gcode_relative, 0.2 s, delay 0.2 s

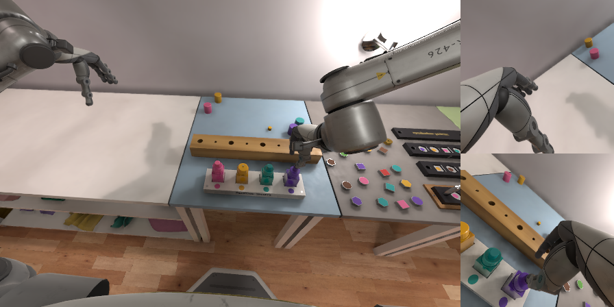R 476 -159 119, -2 0 -100, 99 13 -2, 21, tips 14 25 133, 16 76 135, 7 47 80, -11 43 71. L 606 441 235, 0 0 -100, -100 0 0, 104, tips 9 10 133, 25 -112 135, 6 -113 135, -11 -113 131. Base. Camera 127 7 540, 64 5 -77, 7 -100 0

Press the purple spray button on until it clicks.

T1 G91 G1 X-0.3 Y-0.2 Z0.4 A0.0 B0.0 C0.0 S17.7
T1 M100 (thumb) 0.0 0.9 1.0
